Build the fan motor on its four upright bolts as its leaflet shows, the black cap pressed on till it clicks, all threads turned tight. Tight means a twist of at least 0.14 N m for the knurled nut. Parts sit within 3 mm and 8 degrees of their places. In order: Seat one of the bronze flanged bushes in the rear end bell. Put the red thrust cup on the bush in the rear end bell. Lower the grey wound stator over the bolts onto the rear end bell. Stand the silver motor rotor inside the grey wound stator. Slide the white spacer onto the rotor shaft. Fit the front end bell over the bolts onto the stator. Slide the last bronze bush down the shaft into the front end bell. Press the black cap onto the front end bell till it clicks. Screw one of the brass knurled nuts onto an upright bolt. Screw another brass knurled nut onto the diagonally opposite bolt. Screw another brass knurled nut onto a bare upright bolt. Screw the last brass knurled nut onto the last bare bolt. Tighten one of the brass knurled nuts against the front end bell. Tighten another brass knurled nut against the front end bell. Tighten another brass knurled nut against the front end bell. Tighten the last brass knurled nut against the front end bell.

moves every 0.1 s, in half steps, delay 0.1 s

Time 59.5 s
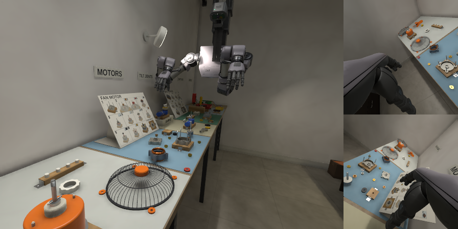C512 R487517547500600500463500407096t515488623i526605624m505606625r484606622l460602603e475509636 L577505471500600500537500593096t515512623i526395624m505394625r484394622l460398603e595509552

hold
B501501499
B503504497
B505507495
B508511492
B511515489
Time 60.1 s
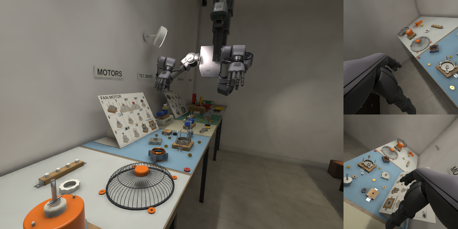C512 R487517546500600500463500407096t515488623i526605624m505606625r484606622l460602603e476509636 L577505470500600500537500593096t515512623i526395624m505394625r484394622l460398603e595509551

B513519486
B516522483
B518525481
B521528479
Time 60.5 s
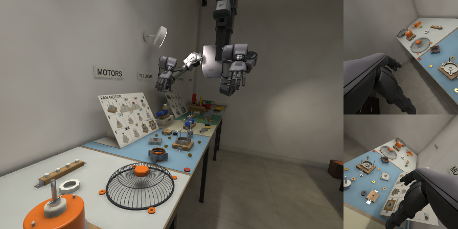C512 R489517542500600500459500409096t515488623i526605624m505606625r484606622l460602603e481509633 L576505462500600500541500591096t515512623i526395624m505394625r484394622l460398603e597509543

B523532476
B526535473
B529538471
B530540470
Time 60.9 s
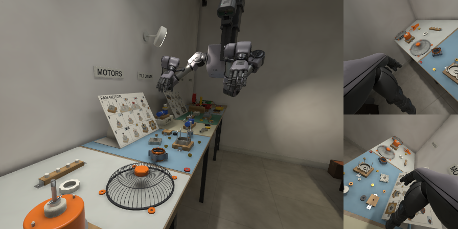C512 R492517536500600500452500412096t515488623i526605624m505606625r484606622l460602603e491509626 L573505450500600500548500588096t515512623i526395624m505394625r484394622l460398603e600509528

B532543467
B534545466
B536548464
B538551462
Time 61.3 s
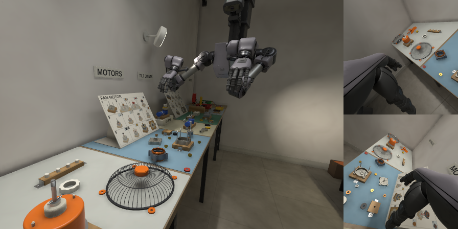C512 R496517528500600500445500416096t515488623i526605624m505606625r484606622l460602603e503509617 L568505435500600500555500584096t515512623i526395624m505394625r484394622l460398603e602509508

B540553460
B541554458
B542554458
B544557456
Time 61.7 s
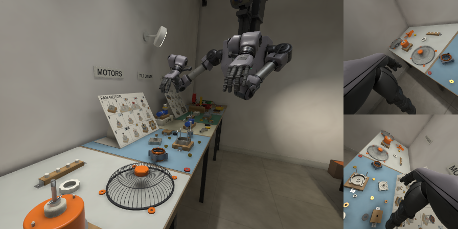C512 R499517516500600500436500423096t515488623i526605624m505606625r484606622l460602603e517509603 L560505415500600500564500577096t515512623i526395624m505394625r484394622l460398603e603509484

B544557456
B544558456
B545559455
B546560454
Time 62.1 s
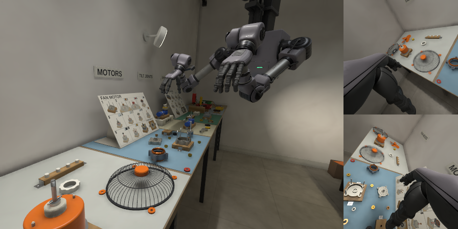C512 R501517501500600500425500434096t515488623i526605624m505606625r484606622l460602603e530509587 L546505393500600500575500566096t515512623i526395624m505394625r484394622l460398603e599509457

B545559455
B546559454
B547561453
B545559456
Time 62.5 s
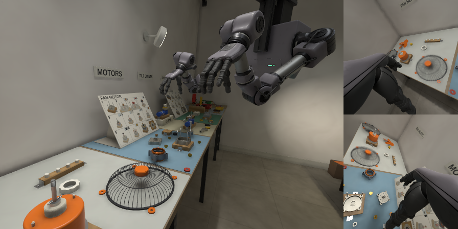C512 R500517487500600500416500445096t515488623i526605624m505606625r484606622l460602603e542509567 L530505374500600500584500555096t515512623i526395624m505394625r484394622l460398603e592509429

B545559455
B543557456
B543556456
B543556457
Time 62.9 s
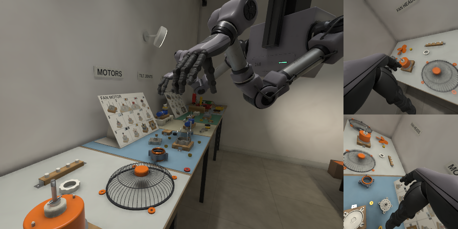C512 R498517473500600500410500457096t515488623i526605624m505606625r484606622l460602603e550509547 L513505356500600500590500543096t515512623i526395624m505394625r484394622l460398603e581509404

B542554459
B540553460
B539551461
B537549463
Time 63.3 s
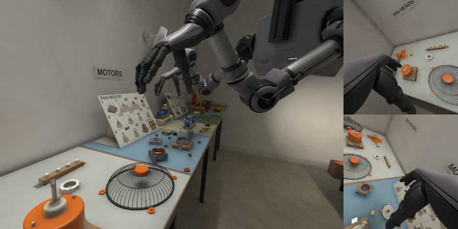C512 R494517461500600500405500469096t515488623i526605624m505606625r484606622l460602603e555509528 L494505343500600500595500532096t515512623i526395624m505394625r484394622l460398603e568509381

B535547464
B533544466
B530541469
B529539471
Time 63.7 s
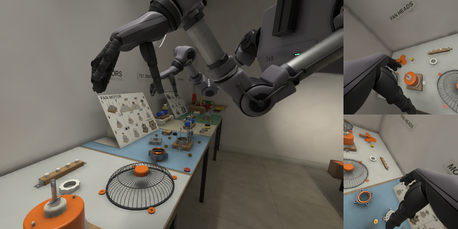C512 R490517450500600500402500479096t515488623i526605624m505606625r484606622l460602603e558509511 L477505333500600500598500521096t515512623i526395624m505394625r484394622l460398603e554509364

B527535473
B524532475
B521529478
B519527480
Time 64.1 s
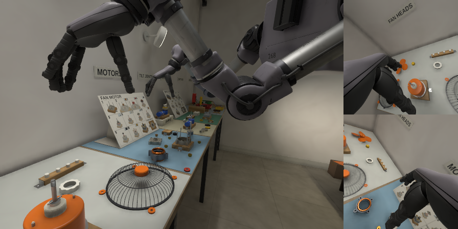C512 R486517443500600500401500487096t515488623i526605624m505606625r484606622l460602603e559509497 L463505328500600500599500513096t515512623i526395624m505394625r484394622l460398603e543509351

B517524483
B514520485
B511515488
B509512491
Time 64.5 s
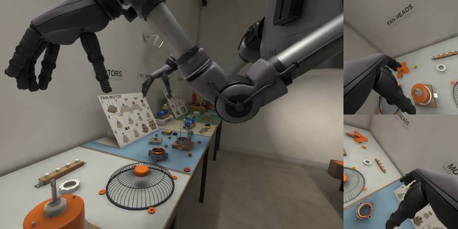C512 R483517438500600500400500493096t515488623i526605624m505606625r484606622l460602603e558509488 L453505324500600500600500507096t515512623i526395624m505394625r484394622l460398603e535509343

B506509494
B503505496
hold
hold
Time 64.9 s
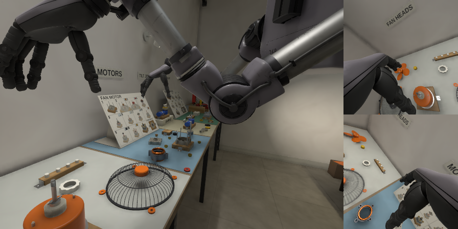C512 R482517436500600500400500495096t515488623i526605624m505606625r484606622l460602603e558509485 L450505323500600500600500505096t515512623i526395624m505394625r484394622l460398603e532509341

hold
hold
R500498500 L500496500
R500486500e500486500 L500486500e500486500
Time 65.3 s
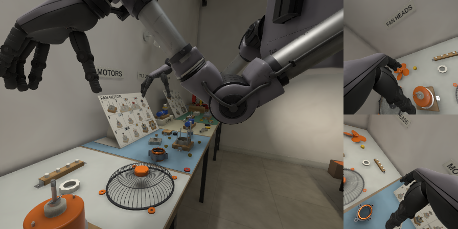C512 R482517437500600500400500495096t515488623i526605624m505606625r484606622l460602603e558509485 L450505323500600500600500505096t515512623i526395624m505394625r484394622l460398603e532509341

R500468500e500468500 L500468500e500468500
R500454500e499456501 L500456500e500456500
R500454500e497456500 L500454500e497456500
R500458500e500460500 L500458500e499458499
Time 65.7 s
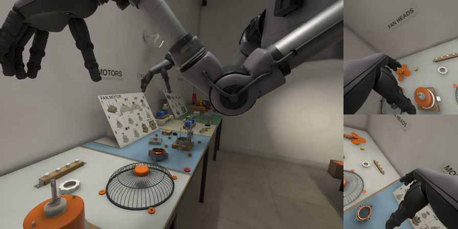C512 R482512437500600500400500495096t515488623i526605624m505606625r484606622l460602603e558503485 L450500323500600500600500505096t515512623i526395624m505394625r484394622l460398603e531503341

R500470500e504464498 L500470500e503464500
R500486500 L500486500
hold
hold
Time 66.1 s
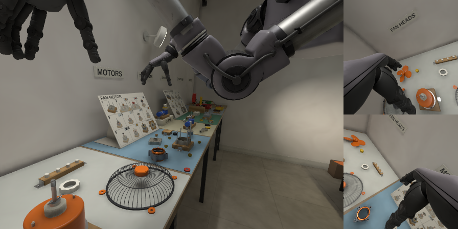C512 R482504437500600500400500495096t515488623i526605624m505606625r484606622l460602603e559496485 L450492323500600500600500505096t515512623i526395624m505394625r484394622l460398603e532496341

hold
hold
hold
Rr500499500
Rr502480500l502492504
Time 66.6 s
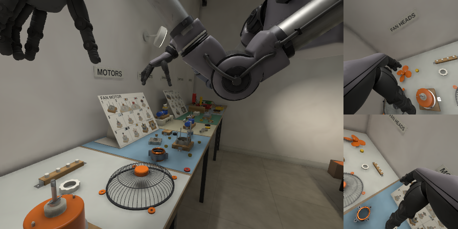C512 R482504437500600500400500495096t515488623i526605624m505606625r484606622l460602603e558496485 L450492323500600500600500505096t515512623i526395624m505394625r484394622l460398603e532496341

Rr504448487l508464505
Rr505438457l512440485
Rr503458448l510447458
Rl505473455
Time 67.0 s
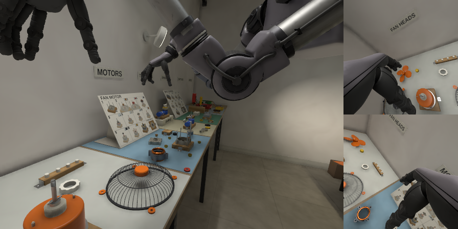C512 R482504437500600500400500495096t515488623i526605624m505606625r488554607l468564607e558496485 L450492323500600500600500505096t515512623i526395624m505394625r484394622l460398603e532496341

Rr500499484
Rr500500494l500501490
Rl500501496
Rl500501497
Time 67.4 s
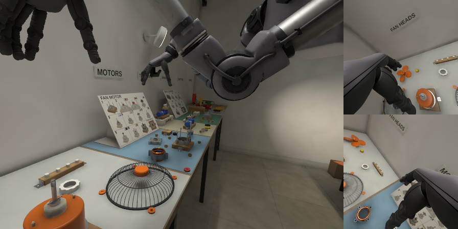C512 R482504437500600500400500495096t515488623i526605624m505606625r489540568l473537562e558496485 L450492323500600500600500505096t515512623i526395624m505394625r484394622l460398603e532496341

R500500494494502500500
R499500489489502501500
R499500483484504499500
R500500479480506498500
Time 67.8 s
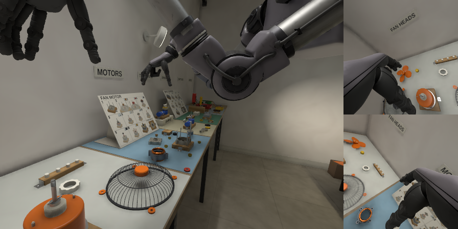C512 R482504435500600496400500496096t515488623i526605624m505606625r489540566l473538559e559496485 L450492323500600500600500505096t515512623i526395624m505394625r484394622l460398603e532496341

R500498470473508497500
R501496466466510496500
R501492463460512497500
R501488460454514494500
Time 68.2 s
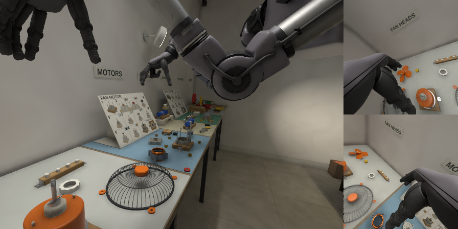C512 R482503428501597477400501501096t515488623i526605624m505606625r489540566l473538559e560497485 L450492323500600500600500505096t515512623i526395624m505394625r484394622l460398603e532496341

R500484457450516490500
R500478457444520488500
R499470459438522485500
R496462462431526478500
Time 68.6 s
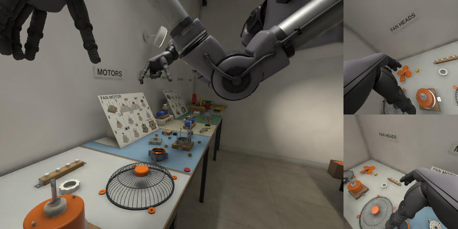C512 R482500419502585448401509510096t515488623i526605624m505606625r489540566l473538559e562497486 L450492323500600500600500505096t515512623i526395624m505394625r484394622l460398603e532496341

R493456469426528474500
R489450477422530470500
R485444490419532465500
R478440504411534458500
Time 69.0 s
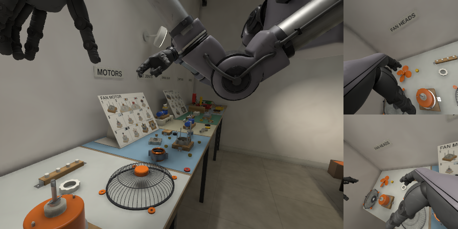C512 R480488410497540408409538519096t515488623i526605624m505606625r489540566l473538559e566498486 L450492323500600500600500505096t515512623i526395624m505394625r484394622l460398603e532496341

R467440522405538453500
R458442541402538447500
R451450561398540443500
R445462582392542441500
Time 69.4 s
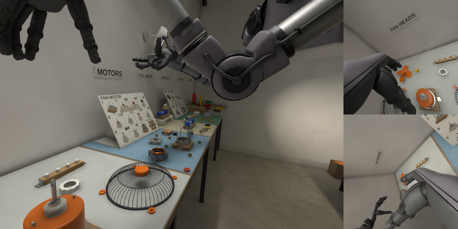C512 R473473414474478406433574501096t515488623i526605624m505606625r489540566l473538559e570498487 L450492323500600500600500505096t515512623i526395624m505394625r484394622l460398603e532496341

R443480602388542440500
R442500619385542437500
R444524635380544436500
R452550647376546438500
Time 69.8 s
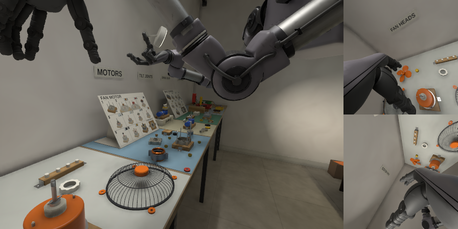C512 R459466437430441459463578450096t515488623i526605624m505606625r489540566l473538559e575498489 L450492323500600500600500505096t515512623i526395624m505394625r484394622l460398603e532496341

R461578661371550441500
R476604671368556444500
R492622678370564448500
R506626674385568454500
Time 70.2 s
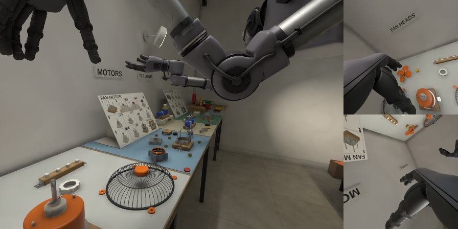C512 R450479469408469526464532412096t515488623i526605624m505606625r489540566l473538559e581498489 L450492323500600500600500505096t515512623i526395624m505394625r484394622l460398603e532496341

R514614665410564463500
R518592648439556469500
R522576638457548470500
R527568620466540469500
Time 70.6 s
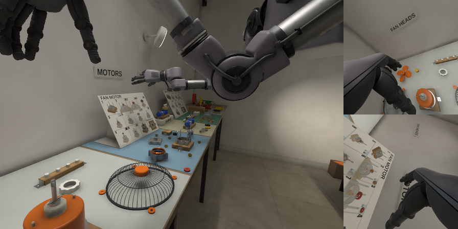C512 R452509511436538566425483436096t515488623i526605624m505606625r489540566l473538559e582495492 L450492323500600500600500505096t515512623i526395624m505394625r484394622l460398603e532496341

R535564609466536469500
R541562593466534469500
R546560578466530469500
R547556558464526471500
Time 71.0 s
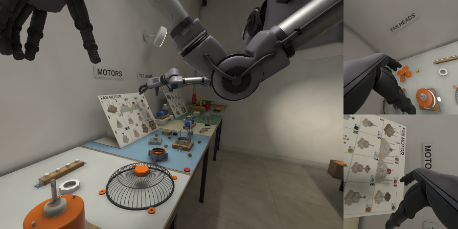C512 R461525535466568566407489464096t515488623i526605624m505606625r489540566l473538559e578489496 L450492323500600500600500505096t515512623i526395624m505394625r484394622l460398603e532496341

R548550543462522471500
R548544530462518474500
R548536516459514477500
R543528503459512480500
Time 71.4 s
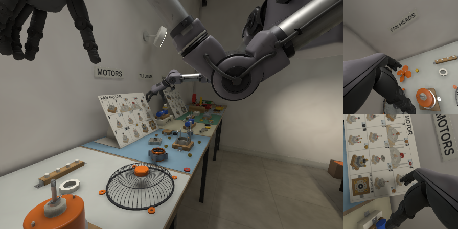C512 R473538544493588547402502481096t515488623i526605624m505606625r489540566l473538559e575484499 L450492323500600500600500505096t515512623i526395624m505394625r484394622l460398603e532496341

R538520494461508484500
R532512485461506487500
R527502481461504489500
R524496476461504492500
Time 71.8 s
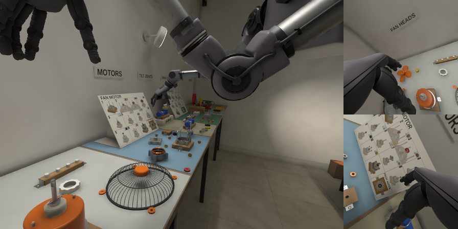C512 R481543543506597523401509486096t515488623i526605624m505606625r489540566l473538559e573479501 L450492323500600500600500505096t515512623i526395624m505394625r484394622l460398603e532496341

R524494473461504492500
R522490472461504492500
R521488468463504494500
R522486466463506494500
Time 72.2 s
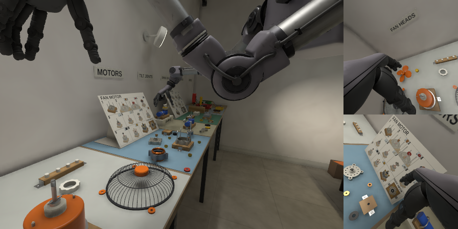C512 R487542536513599490402511486096t515488623i526605624m505606625r489540566l473538559e571475503 L450492323500600500600500505096t515512623i526395624m505394625r484394622l460398603e532496341

R521486468464506492500
R519486469467506492500
R517486472471506490500
R517484478474506490500
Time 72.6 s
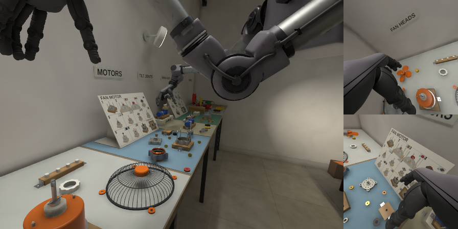C512 R491538527516592465402512487096t515488623i526605624m505606625r489540566l473538559e571472504 L450492323500600500600500505096t515512623i526395624m505394625r484394622l460398603e532496341

R514486481478504494500
R512488484483504495500
R508492488487502496500
R504494493491502498500
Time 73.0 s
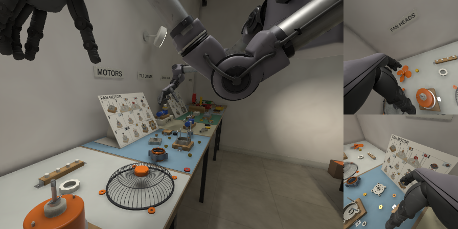C512 R495535523519585451402515488096t515488623i526605624m505606625r489540566l473538559e572470505 L450492323500600500600500505096t515512623i526395624m505394625r484394622l460398603e532496341

R501498496496500499500
R501500499499500499500
hold
hold
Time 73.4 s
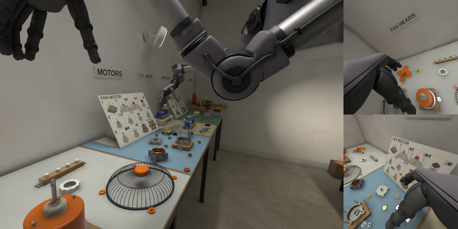C512 R495534521520582446402516488096t515488623i526605624m505606625r489540566l473538559e571471505 L450492323500600500600500505096t515512623i526395624m505394625r484394622l460398603e532496341

Rt500503501i500497501m500497500
Rt500507501i499493501m500493500
Rt500510501i499491501m500490500
Rt500510500i499490500m500489500
Rt500510500i499490500m500489500
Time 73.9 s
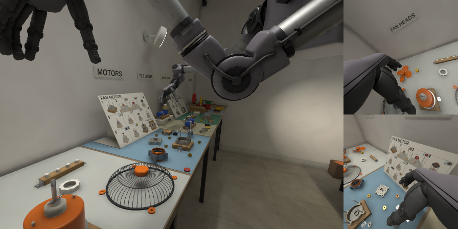C512 R495534521520582446402517488086t515496624i525597626m505598625r489540566l473538559e571471505 L450492323500600500600500505096t515512623i526395624m505394625r484394622l460398603e532496341

Rt500510500i499490500m500489500
Rt500511500i499490500m500489500
Rt500511500i499490500m500489500
Rt500512500i499489500m500489500
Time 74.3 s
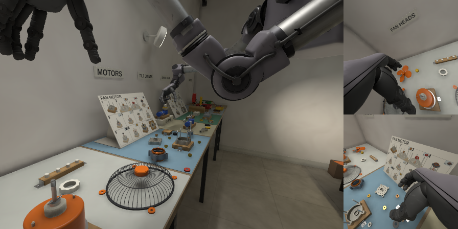C512 R495534521520582446402517488060t515509624i524584626m505584625r489540566l473538559e571471505 L450492323500600500600500505096t515512623i526395624m505394625r484394622l460398603e532496341

Rt500511500i499489500m500489500
Rt500508500i500495500m500495500
Rt500502500i500496500m500496500
Rt500499500m500499500
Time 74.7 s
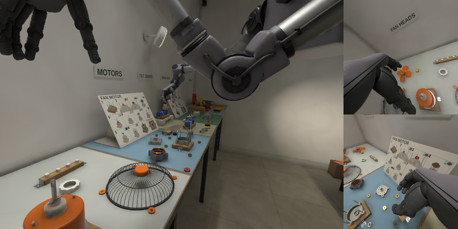C512 R495534521520582446402517488037t515521624i523573626m505573625r489540566l473538559e571471505 L450492323500600500600500505096t515512623i526395624m505394625r484394622l460398603e532496341

Rt500504499i500495499m500496499r500501499
Rt500501500i500499500m500499500r500501500
Rt500503500i500499500m500499500
Rt500500501i500502500m500501500
Rm500501500
hold
R497506497501498501500
R494516495506494503500r500499500
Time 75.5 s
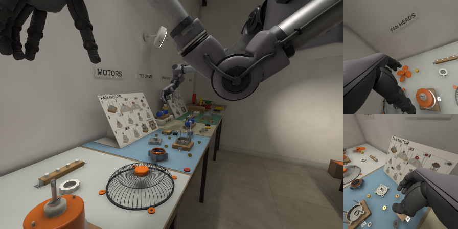C512 R495534521520582446402517488034t515522625i523571625m505571625r489541566l473538559e571471505 L450492323500600500600500505096t515512623i526395624m505394625r484394622l460398603e532496341

R488528489513488504500
R481542486519482506500
R476552482519480509500
R475558480520478510500
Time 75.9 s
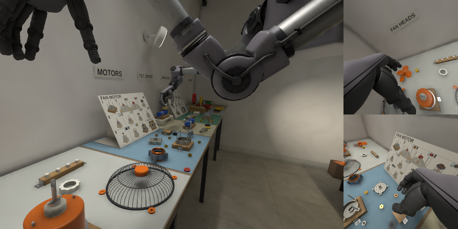C512 R493540520522586455403515481034t515522625i523571625m505571625r489540566l473538559e569476502 L450492323500600500600500505096t515512623i526395624m505394625r484394622l460398603e532496341

R476560482522478512500
R476560482522476514500
R478558480521476516500
R478558480521476516500
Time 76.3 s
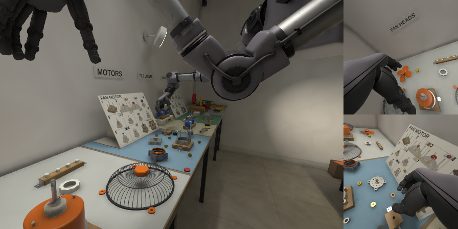C512 R488553516520594472406511467034t515522625i523571625m505571625r489540566l473538559e564485496 L450492323500600500600500505096t515512623i526395624m505394625r484394622l460398603e532496341

R479560481519476517500
R476560482518474519500
R478556483517476517500
R479554484515478516500
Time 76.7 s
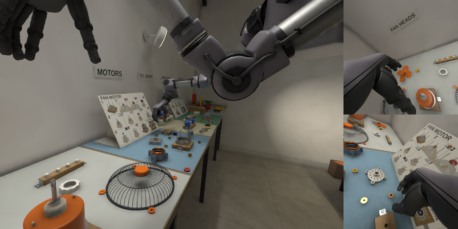C512 R483567513511599489413505451034t515522625i523571625m505571625r489540566l473538559e559493488 L450492323500600500600500505096t515512623i526395624m505394625r484394622l460398603e532496341

R485548487514480515500
R488532489509486511500
R494518495505492507500
R497506497502496504500
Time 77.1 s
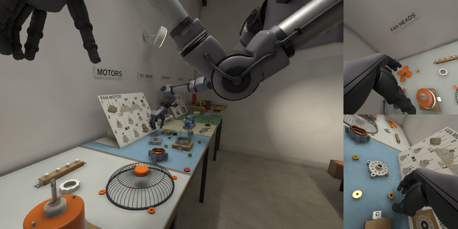C512 R479577510502600499421501439034t515522625i523571625m505571625r489540566l473538559e554496482 L450492323500600500600500505096t515512623i526395624m505394625r484394622l460398603e532496341

R500502500
hold
hold
R499512489
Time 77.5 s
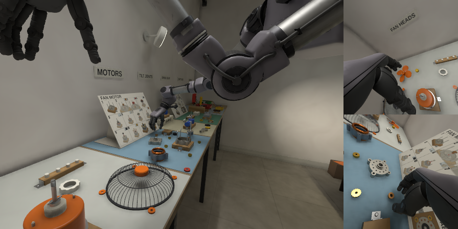C512 R478578510500600500422500437034t515522625i523571625m505571625r489540566l473538559e553496482 L450492323500600500600500505096t515512623i526395624m505394625r484394622l460398603e532496341

R499524477
R499530477
R498532485t500503499i500499500m500499500
R498528496500502500500m500499500
